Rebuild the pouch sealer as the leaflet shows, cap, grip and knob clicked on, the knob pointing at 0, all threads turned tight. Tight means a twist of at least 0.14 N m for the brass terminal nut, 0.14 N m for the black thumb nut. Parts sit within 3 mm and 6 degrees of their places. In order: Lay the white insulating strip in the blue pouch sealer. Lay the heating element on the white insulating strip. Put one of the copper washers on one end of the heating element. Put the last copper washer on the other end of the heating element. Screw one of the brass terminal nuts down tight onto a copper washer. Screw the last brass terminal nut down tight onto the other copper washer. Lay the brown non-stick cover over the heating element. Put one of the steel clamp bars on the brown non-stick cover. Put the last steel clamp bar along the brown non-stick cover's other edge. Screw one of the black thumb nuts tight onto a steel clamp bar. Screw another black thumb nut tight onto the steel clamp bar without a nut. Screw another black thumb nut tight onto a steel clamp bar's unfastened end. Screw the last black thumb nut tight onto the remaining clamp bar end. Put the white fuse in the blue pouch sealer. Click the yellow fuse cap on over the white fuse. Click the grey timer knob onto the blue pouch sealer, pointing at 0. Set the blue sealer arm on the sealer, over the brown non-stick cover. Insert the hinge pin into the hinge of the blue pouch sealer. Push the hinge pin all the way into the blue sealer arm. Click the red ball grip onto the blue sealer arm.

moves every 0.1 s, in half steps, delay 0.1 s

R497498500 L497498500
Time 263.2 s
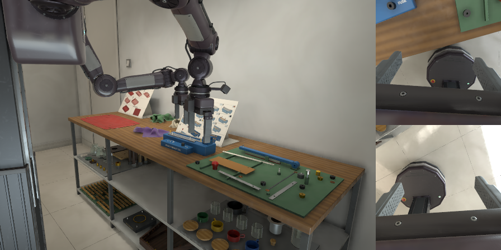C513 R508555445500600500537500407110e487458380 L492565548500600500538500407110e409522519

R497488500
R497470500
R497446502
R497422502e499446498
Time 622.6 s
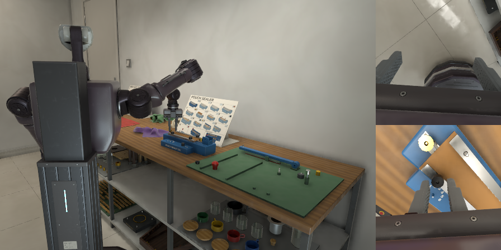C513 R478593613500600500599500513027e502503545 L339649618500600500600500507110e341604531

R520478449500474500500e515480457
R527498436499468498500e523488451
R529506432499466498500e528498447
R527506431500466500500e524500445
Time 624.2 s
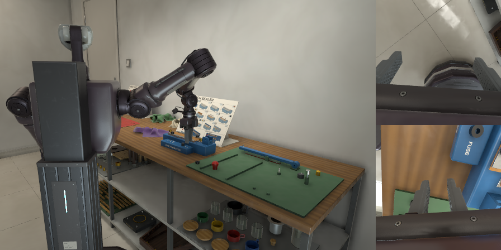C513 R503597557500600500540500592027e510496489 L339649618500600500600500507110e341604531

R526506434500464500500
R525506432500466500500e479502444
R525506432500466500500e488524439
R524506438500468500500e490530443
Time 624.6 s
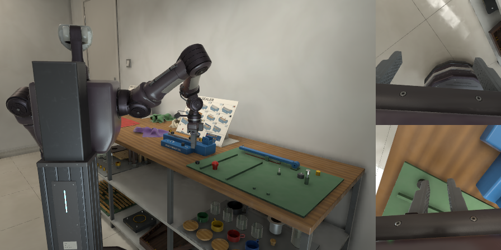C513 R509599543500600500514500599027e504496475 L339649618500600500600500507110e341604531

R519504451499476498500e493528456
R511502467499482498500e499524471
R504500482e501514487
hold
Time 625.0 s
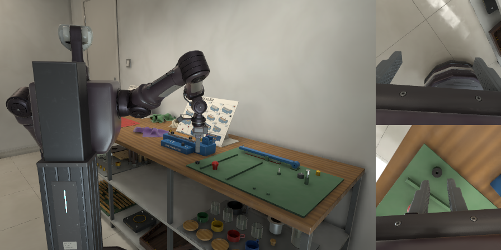C513 R512600536500600500500500600027e503500467 L339649618500600500600500507110e340604531

hold
R499498498
R499502498500500500507
R499514498
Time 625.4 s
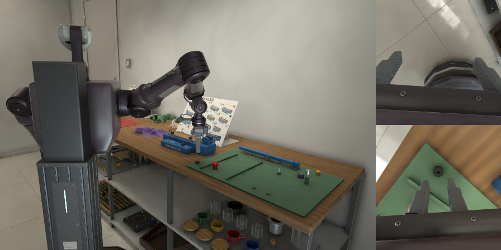C513 R512600536500600500500500600027e503501468 L339649618500600500600500507110e340604531

R499526498
R499540498
R499546498500500500500
R499540498
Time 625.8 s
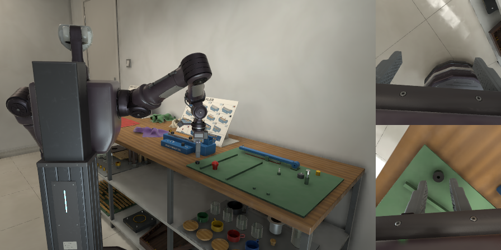C513 R512608536500600500500500600034e506503471 L339649618500600500600500507110e341604531

R499530498
R499524498
R496520498
R498510497
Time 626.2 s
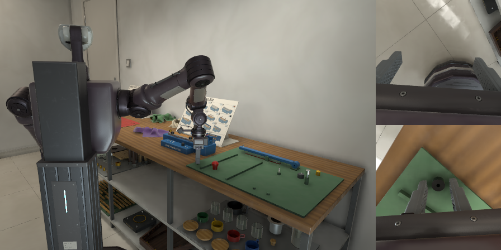C513 R512614536500600500500500600034e509504473 L339649618500600500600500507110e341604531

R499502498
hold
R499498498
R499498498500500500467
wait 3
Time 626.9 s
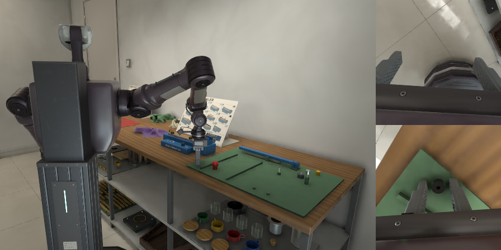C513 R512615536500600500501500600021e509504474 L339649618500600500600500507110e341604531

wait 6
R499500498
hold
hold
R499482498
R498462501500498500500
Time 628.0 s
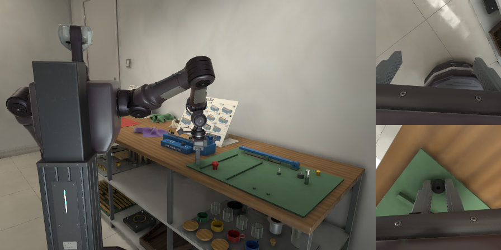C513 R512615536500600500500500600020e509504473 L339649618500600500600500507110e341604531

R494448512500492500500
R490446524500482500500
R488458538500472500500
R487470549501466502500e525512534
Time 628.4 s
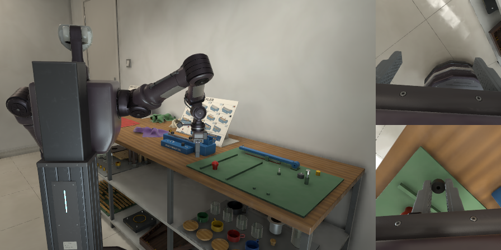C513 R511603541500600500488500599020e508502474 L339649618500600500600500507110e340604531

R484478553501464502500
R484478553500464500500
R483478552500464500500e517494554
R483476552500464500500e510486555
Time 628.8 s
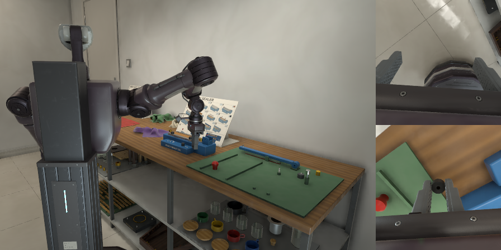C513 R508599552500600500464500593020e513503483 L339649618500600500600500507110e340604531

R484478553502464499500e504480556
R484480553502464499500e506486555
R485482551500464500500e506492555
R486484552501464502500e498484556
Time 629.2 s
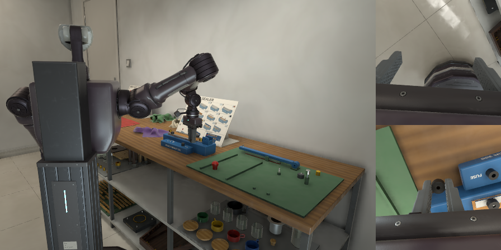C513 R505595564500600500440500580020e513500495 L339649618500600500600500507110e341604531

R484486553501464502500e497486557
R483486552502464499500
R483490552502464499500
R486492552500464500500
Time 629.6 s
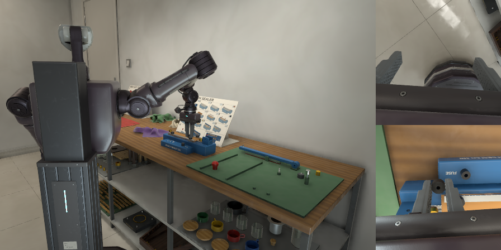C513 R501592576500600500420500560020e513498507 L339649618500600500600500507110e341605531

R486494552500464500500
R484494553503464500500
R483494552503464500500
R485496551500464500500e481492559
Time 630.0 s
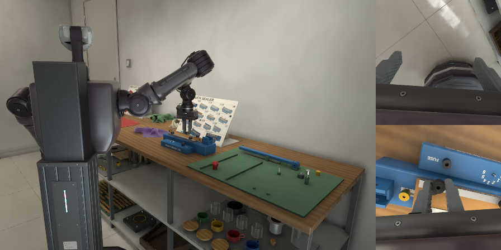C513 R498591589500600500405500532020e510496519 L339649618500600500600500507110e341605531

R485498551500464500500
R484502553501464502500
R484502553503464500500
R484502553502464499500
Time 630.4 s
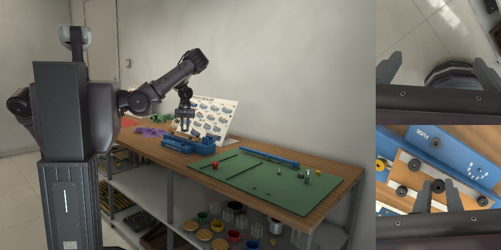C513 R495592600499600499400500509020e504494531 L339649618500600500600500507110e341605531

R483502552502464499500
R483504552500464500500e473506554
R485506551501464502500e482520553
R486506552501464502500e483526552
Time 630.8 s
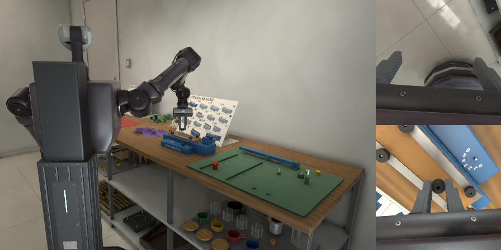C513 R491593613500600499403499477020e498494542 L339649618500600500600500507110e341604531

R486506552502464499500e479526553
R485506548502466499500e475522550
R487504539502474499500e477518539
R492502526502482499500e482516530
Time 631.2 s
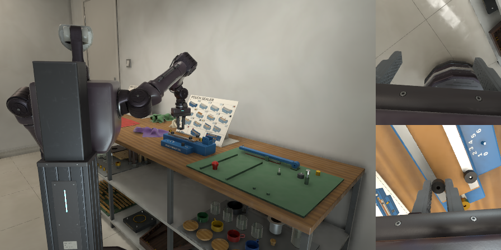C513 R488595624500600500411500454020e493499551 L339649618500600500600500507110e341604531

R495500511500490500500
hold
hold
hold
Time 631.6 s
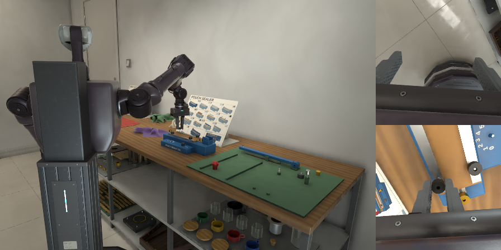C513 R488595626500600500413500450020e492500553 L339649618500600500600500507110e341604531

hold
R498502497
R498508497
R498512497
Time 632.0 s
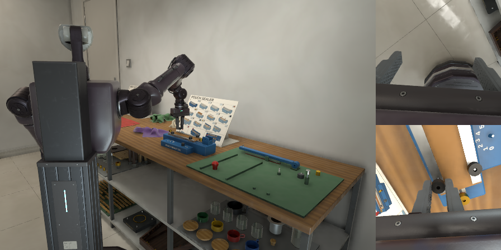C513 R488596626500600500413500450020e492500553 L339649618500600500600500507110e341604531

R499512498
R499512498
R499510498
R498506497
